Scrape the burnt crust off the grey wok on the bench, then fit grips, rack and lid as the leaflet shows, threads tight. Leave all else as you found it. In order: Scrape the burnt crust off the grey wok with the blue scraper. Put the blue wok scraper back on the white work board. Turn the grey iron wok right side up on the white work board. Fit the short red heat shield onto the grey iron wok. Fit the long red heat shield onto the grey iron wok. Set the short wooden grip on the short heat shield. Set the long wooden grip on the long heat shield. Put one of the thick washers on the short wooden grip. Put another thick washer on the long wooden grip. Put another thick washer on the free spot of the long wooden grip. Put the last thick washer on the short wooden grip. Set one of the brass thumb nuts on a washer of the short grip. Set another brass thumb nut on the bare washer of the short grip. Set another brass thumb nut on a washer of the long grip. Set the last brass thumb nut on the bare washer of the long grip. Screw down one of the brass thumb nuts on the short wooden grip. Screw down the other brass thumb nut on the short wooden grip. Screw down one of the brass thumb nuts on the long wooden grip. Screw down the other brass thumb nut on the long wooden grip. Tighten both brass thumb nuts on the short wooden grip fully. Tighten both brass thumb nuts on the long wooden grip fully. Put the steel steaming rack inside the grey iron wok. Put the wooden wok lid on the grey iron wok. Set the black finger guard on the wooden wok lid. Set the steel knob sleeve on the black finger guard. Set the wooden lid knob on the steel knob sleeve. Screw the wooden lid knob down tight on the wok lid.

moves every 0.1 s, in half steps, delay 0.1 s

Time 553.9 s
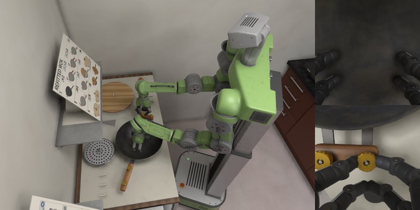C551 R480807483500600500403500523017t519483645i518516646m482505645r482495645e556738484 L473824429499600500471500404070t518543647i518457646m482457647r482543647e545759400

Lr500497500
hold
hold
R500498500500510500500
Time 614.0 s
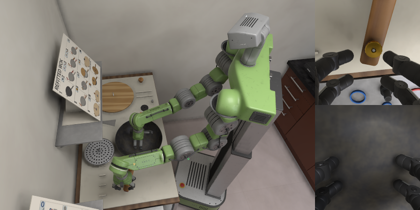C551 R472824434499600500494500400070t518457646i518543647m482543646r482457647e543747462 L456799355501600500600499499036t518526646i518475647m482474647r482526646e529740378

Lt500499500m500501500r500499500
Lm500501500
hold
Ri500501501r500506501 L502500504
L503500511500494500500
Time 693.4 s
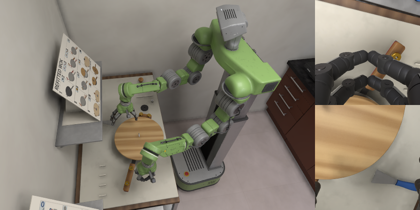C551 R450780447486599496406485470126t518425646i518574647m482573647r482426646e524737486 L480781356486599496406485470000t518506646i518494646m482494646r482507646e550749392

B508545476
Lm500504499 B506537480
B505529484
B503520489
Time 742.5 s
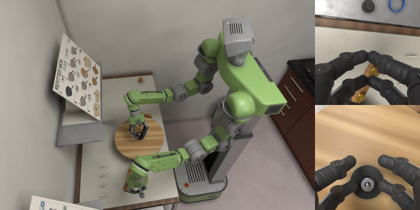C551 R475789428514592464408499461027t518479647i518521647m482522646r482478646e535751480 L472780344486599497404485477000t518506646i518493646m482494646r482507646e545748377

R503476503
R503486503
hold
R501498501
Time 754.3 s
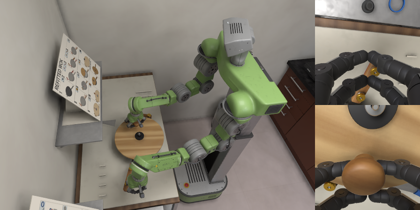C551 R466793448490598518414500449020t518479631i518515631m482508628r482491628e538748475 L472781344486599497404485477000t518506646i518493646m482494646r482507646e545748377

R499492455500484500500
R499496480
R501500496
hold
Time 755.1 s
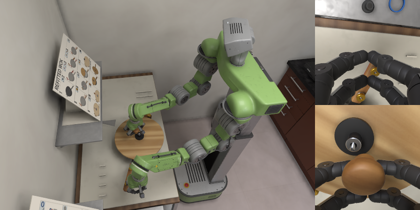C551 R465791436487598516421500439020t518479631i518515631m482508628r482491628e535747469 L472781344486599497404485477000t518506646i518493646m482494646r482507646e545748377

R516500501
R524504501
R526506502
R520506502
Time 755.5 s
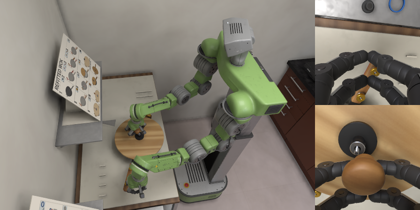C551 R468791436487598516421500439020t518479631i518515631m482508628r482491628e537747470 L472781344486599497404485477000t518506646i518493646m482494646r482507646e545748377

R510504501
hold
hold
hold
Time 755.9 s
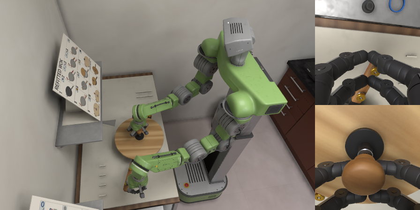C551 R470792436487598516421500439020t518479631i518515631m482508628r482491628e539748470 L472780344486599497404485477000t518506646i518493646m482494646r482507646e545748377

R503500503
hold
hold
R503500503
R503502503
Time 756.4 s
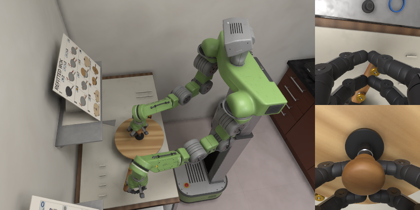C551 R470793436487598516421500439020t518479631i518515631m482508628r482491628e539748470 L472780344486599497404485477000t518506646i518493646m482494646r482507646e545748377

R504504501
R503504500
R501506501
R501506501
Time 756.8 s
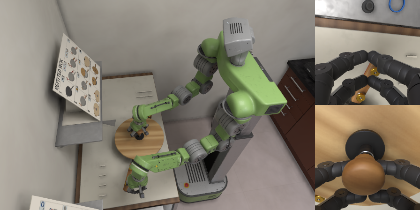C551 R470794436487598516421500439020t518479631i518515630m482508628r482491628e539748470 L472781344486599497404485477000t518506646i518493646m482494646r482507646e545748377

R503504503
R503502503
hold
hold
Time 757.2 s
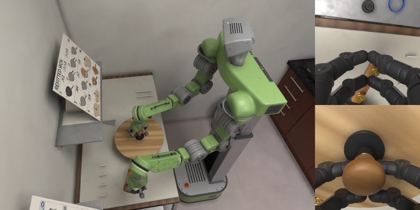C551 R470795436487598516421500439021t518479631i518516631m482508628r482492628e539749470 L472781344486599497404485477000t518506646i518493646m482494646r482507646e545748377

Rt500503499i500494497r500501500
Rt500501500i500498499r500501500
Rt500499500i500501500m500501500r500499500
Rt500499500i500501500m500502500r500498500
Rt500498500i500502500m500503500r500497500
Rt500497500i500502500m500503500r500496500
Rt500495500i500506500m500508501r500492501
Rt500492500i500510500m500515502r500485502
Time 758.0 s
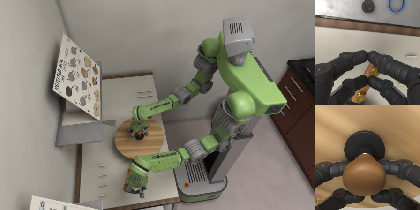C551 R470795436487598516421500439028t518475631i518519631m482513628r482487628e539749471 L472781344486599497404485477000t518506646i518493646m482494646r482507646e545748377

Rt500490503i500513501m500519503r500482503
Rt500494501i500510500r500486502
Ri500506500
Rt500501499r500496500
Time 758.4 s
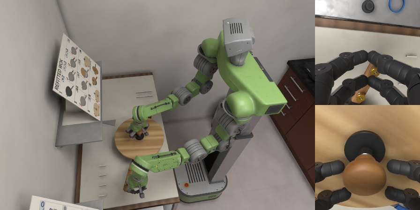C551 R470795436487598516421500439048t518467632i518531631m482530631r482470631e539749471 L472780344486599497404485477000t518506646i518493646m482494646r482507646e545748377

Rt500501499m500502500
R501496501
R501492501
R503480503
R503470503
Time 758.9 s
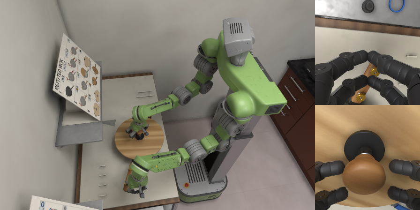C551 R470794436487598516421500439049t518467631i518532631m482532631r482468631e539748470 L472781344486599497404485477000t518506646i518493646m482494646r482507646e545748377

R503458503
R503452503
R500458503
R501470501 Lr500497499
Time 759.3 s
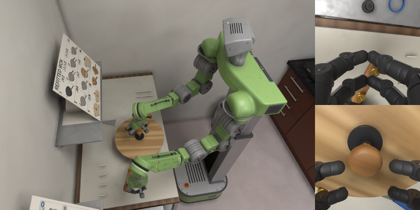C551 R470786436487598516421500439049t518467631i518532631m482532631r482468631e539743470 L472781344486599497404485477000t518506646i518493646m482494646r482507646e545748377

hold
R503494503
hold
hold
hold
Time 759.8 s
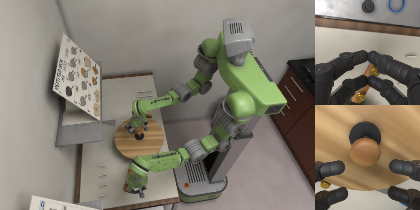C551 R470783436487598516421500439049t518467631i518532631m482532631r482468631e539742470 L472781344486599497404485477000t518506646i518493646m482494646r482507646e545748377

hold
R502500504 Lt500498499
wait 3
Rt500499502i500502502m500502502r500498502
Rt500490510i500511510m500511510r500489510
Rt500475515i500526515m500525515r500475515
Rt500466512i500530513m500530513r500470513
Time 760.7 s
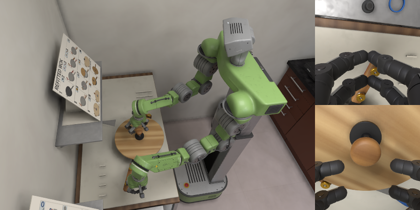C551 R470783436487598516421500439064t518461639i518540638m482540638r482460638e539742470 L472781344486599497404485477000t518507646i518493646m482494646r482507646e545748377

Rt500474505i500524506m500524506r500476506
Rt500485500i500516500m500517500r500483500
Rt500493499
hold
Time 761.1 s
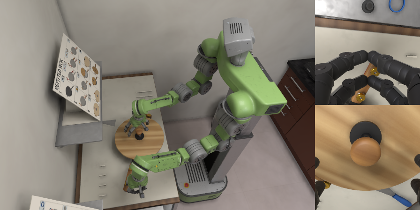C551 R470783436487598516421500439125t518429647i518570647m482570647r482430647e539742470 L472781344486599497404485477000t518507646i518493646m482494646r482507646e545748377

Rm500501500r500499500
R503496503 L501494501
R503484503e497488500 L501482501e497484500
R503466503e496472499 L503466503e497468500
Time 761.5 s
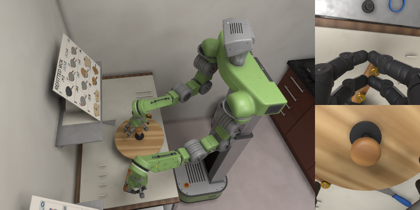C551 R470783436487598516421500439126t518426646i518573647m482574646r482426646e539741470 L472780344486599497404485477000t518507646i518493646m482494646r482507646e545747377

R500450503e496456499 L503450503e497456500
R503446503e496450499 L503446503e496452499
R503448503e496450499 L503446503e496450499
R503452503e497452500 L503450503e497452500
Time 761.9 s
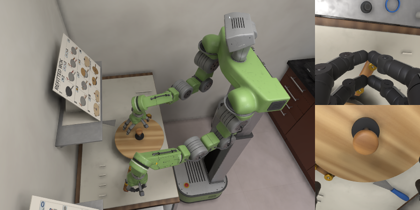C551 R470774436487598516421500439126t518426646i518573646m482574646r482426646e538734470 L472772344486599497404485477000t518507646i518493646m482494646r482507646e545740377

R500456503e497454500 L503456503r500496499e499454499
R501464501e497462500 L501466501e500462500
R503482503e497478500 L501482501r500496498e500478500
hold
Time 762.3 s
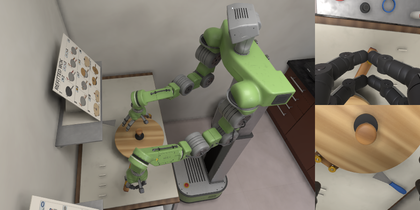C551 R470765436487598516421500439126t518426646i518573646m482574646r482426646e538724470 L472762344486599497404485477000t518507646i518493646m482494646r482507646e545729377

hold
hold
hold
R503498503500492500500t500503500i500497500m500497500r500503500 L503502514503500500500
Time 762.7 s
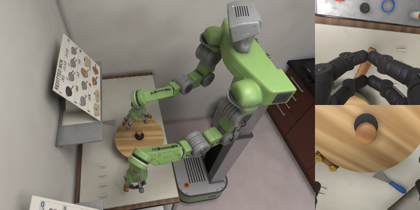C551 R470765436487598516421500439126t518426646i518573646m482574646r482426646e539724470 L472762344486599497404485477000t518507646i518493646m482494646r482507646e545729377

R504500501500482497500t500508500i500492500m500492500r500508500 L507510528506502500500t500505500i500496500m500497500r500503500
R504504501503468494500t500512500i500488500m500488500r500512500 L509522549513502498500t500519501i500482501m500483501r500516501
R506504500503454491500t500511500i500488500m500488500r500511500 L509534569518504498500t500527501i500472501m500473501r500525501
R506506500504440490500t500508500i500489500m500489500r500511500 L511546590525504499500t500522500i500476500m500476500r500523500
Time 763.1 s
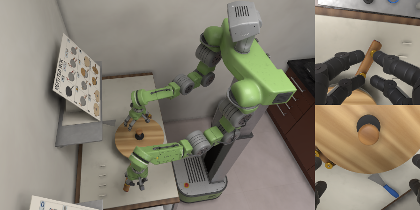C551 R471766436488598516432503427110t518436647i518563647m482563647r482437647e539725470 L473766351486599503403487477019t518519647i518484647m482485647r482516646e547730379

R507508498502430489500t500506500i500489500m500489500r500511500 L513554603528506499500r500514500
R507510498504426487500t500505500i500488500m500488500r500511500 L516556608530506498500t500503500i500495500m500495500
R507510498505426489500t500506500i500489500m500488500r500511500 L515558610530506498500i500499500r500501500
R507510498505426489500t500507500i500488500m500488500r500511500 L515558610531506499500t500499500
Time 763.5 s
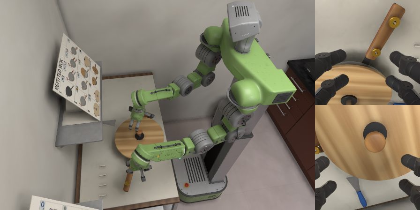C551 R472767435489599512475509404088t518445647i518549647m482549647r482450647e539728471 L475777372488597522402492479054t518535647i518465647m482467647r482534647e552735384

R507510498504426487500t500508500i500488500m500488500r500512500e500504503 L513560609531506499500i500501500
R507508498502426489500t500509500i500490500m500490500r500512500e499502501 L513558606530506498500t500499500e509518508
R507510498504426490500t500509500i500495500m500495500r500505500 L513554597527504498500i500501500
R507510498503424491500t500509500i500497500m500497500r500504500e501508501 L511546579523504499500
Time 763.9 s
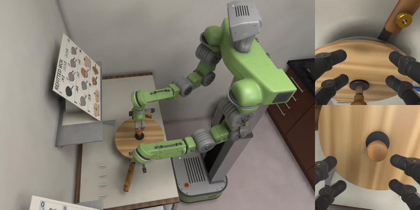C551 R473770434491599510527512405064t518456647i518536647m482536647r482464647e539729471 L477789394491590542402498482053t518534647i518466647m482467647r482533647e556740388

R507510498503424491500t500509500m500498500 L509538558517502499500t500499500i500501500
R507508498503424491500t500502499i500493499m500493499r500507499 L505526532510502501500
R507508496501426493500t500502500i500499500m500499500r500501500e499506501 L503518514e500522500
R508510497501426493500t500503500i500497500m500498500r500503500e501498501 L502510504501500501500e497518500
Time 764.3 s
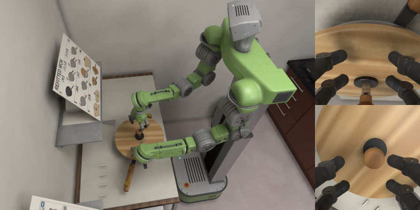C551 R474772434493599508573511432052t518463646i518531646m482531646r482468646e539732471 L478796404492586551401500484051t518533647i518466647m482467647r482533647e559744390

R508510497501424493500t500503500i500502500m500502500r500498500e499506501 L501506501e497508500
R507508498501424493500i500502500
R507510498501424493500
R507508498501424493500e499506501 L501496501500500500500
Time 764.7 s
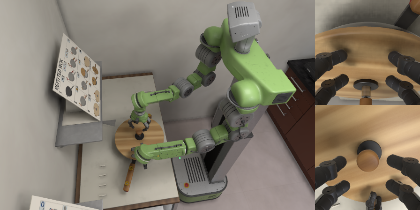C551 R475774433495600505599506486051t518466646i518533647m482533646r482467646e539734472 L478797405491585551401500484051t518533647i518466647m482467647r482533647e559746390

R508508497500424494500e500502503 L501498501
R507510498498426496500e500510503 Le497496500
R508512497498426496500
R507508498498424496500
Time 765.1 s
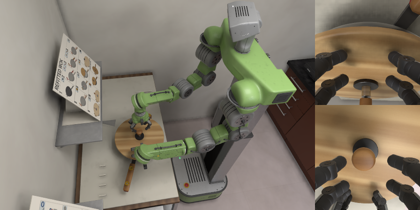C551 R476776432496600503595502531051t518466646i518533647m482533646r482467646e539735472 L478798404491585551401500484051t518533647i518466647m482467647r482533647e559745390

R507508496498424496500e499508501
R507510498498426496500
R507510498498432496500
R506508500497444497500e496506499 Le497510500
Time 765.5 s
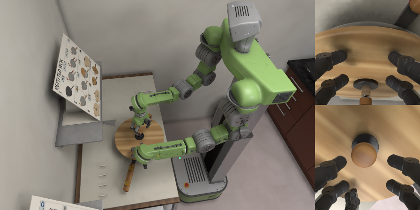C551 R477779431499600501562500579051t518466646i518533647m482533646r482467646e539738472 L478797405491585551401500484051t518533647i518466647m482467647r482533647e559745390

R504508498499458499500
R503506500499476499500
R503504500500490500500
hold
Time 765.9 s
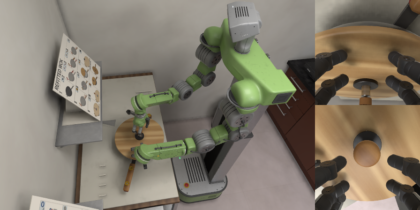C551 R478780431500600500545500589051t518466646i518533647m482533646r482467646e539739472 L478797405491585551401500484051t518533647i518466647m482467647r482533647e559746390

hold
hold
L501502501
L501506501
L501512501
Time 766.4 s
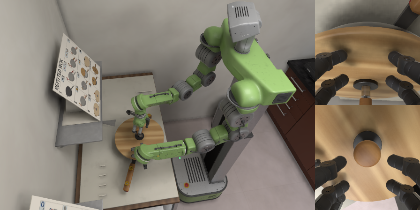C551 R478781430500600500544500590051t518466646i518533647m482533646r482467646e539739472 L478798405491585551401500484051t518533647i518466647m482467647r482533647e558746390

L504514501i500501500
L504516501
L504514501
L504512501i500501501
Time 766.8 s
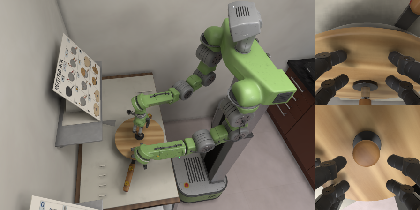C551 R478780431500600500545500590051t518466646i518533647m482533646r482467646e539739472 L478798405491585551401500483051t518534647i518466646m482467647r482533647e558746390

hold
Lt501499500
hold
Li500501502
Lt501498500
L504512501i500502502
R501502501
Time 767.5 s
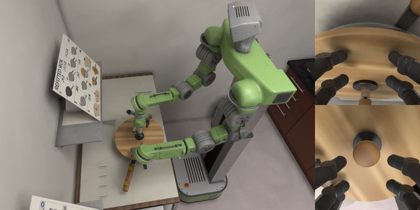C551 R478780431500600500545500590051t518466646i518533647m482533646r482467646e539739472 L478798404491586551401500484050t519533647i518467646m482467647r482533647e558746390

R500506500 L504512501
R500514500 L504510501
R500524500 Li500501501
R501528499
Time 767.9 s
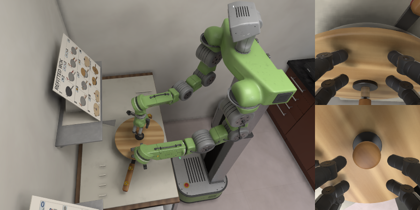C551 R478783431500600500545500590051t518466646i518533647m482533646r482467646e539741472 L478798404492586551401500484049t519532647i518467647m482467647r482533647e558746390

R501526499
R500520500
R501514501
R500508500t500505500i500495500m500495500r500505500 Lt500500499
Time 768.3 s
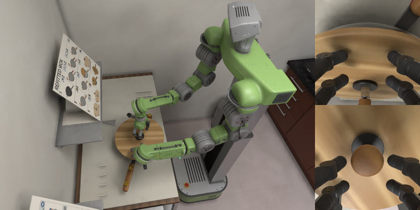C551 R478788430500600500545500590051t518466646i518533647m482533646r482467646e540743472 L478798404492585551401500484049t519532647i518467647m482467647r482533647e558746390

Rt500511500i500489500m500489500r500511500 Li500500501
Rt500512500i500488500m500488500r500512500 Lt500501500
Rt500502499i500496499m500496499r500504499
Rt500505497i500489496m500493497r500507497
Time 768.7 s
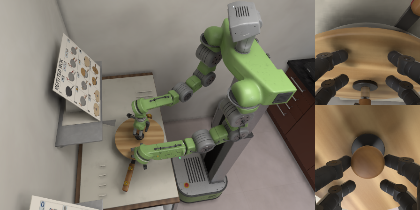C551 R478788430500600500545500590038t518474647i518528647m482523646r482477646e540744472 L478798404492585551401500483049t519533646i518468647m482467647r482533647e558746390

Rt500511496i500481494m500487495r500513495
Rt500513496i500480493m500486495r500514495
Rt500515496i500478493m500488496r500512496 Li500499501
Rt500515496m500494498r500507498
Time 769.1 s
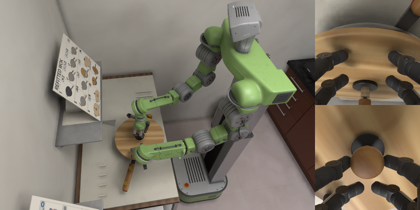C551 R478788430500600500545500590036t518474646i518526646m482510641r482489641e540744472 L478798404492586551401500484049t519533646i518468647m482467647r482533647e558746390

Rm500497500r500503500 Lt499500501
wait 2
Li500498501
R501498501500502500500 L504512504
R501498499500516500500
R498498496500538500500 Lt500500499
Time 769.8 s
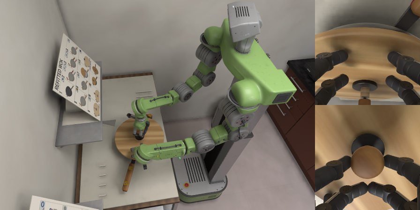C551 R478788430500600500546500589036t518475646i518526646m482507641r482493641e540744472 L478798404492586551401500483049t518533647i518467646m482467647r482533647e558746390

R494500492500568500500
R490500490500594500500 Lt501500499
R487498491500608500500
R484500493500614500500
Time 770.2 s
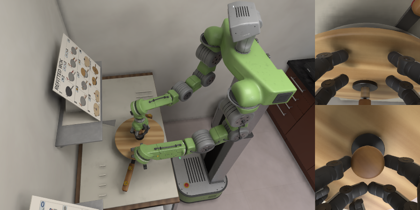C551 R476788429500600500584500554036t518475646i518527646m482507641r482493641e539741472 L478798404492586551401500484049t518533646i518468646m482467647r482533647e558746390

R484500496500616500500 Lt500500501i500497502
R483498501500616500500
R483500503500614500500 Li500496502
R485500508500614500500 Lt500501500
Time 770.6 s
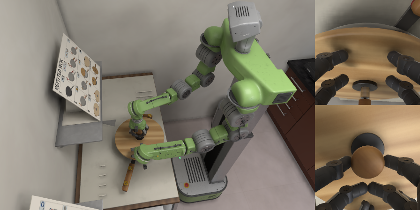C551 R472788428500600500594500467036t518475646i518527646m482507641r482493641e536735470 L478798404492586551401500484049t519532647i518468646m482467647r482533647e558746390

R488500510500614500500
R488500513500616500500
R491500516500616500500
R495500517500616500500
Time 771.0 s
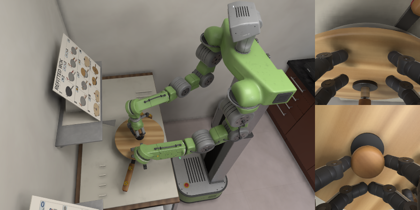C551 R470788430500600500550500413036t518475646i518527646m482507641r482493641e535731471 L478798404492586551401500484049t519533647i518468646m482467647r482533647e558746390

R498500517500614500500
R501500517500614500500
R505500518500616500500 Li500495501
R509500517500616500500
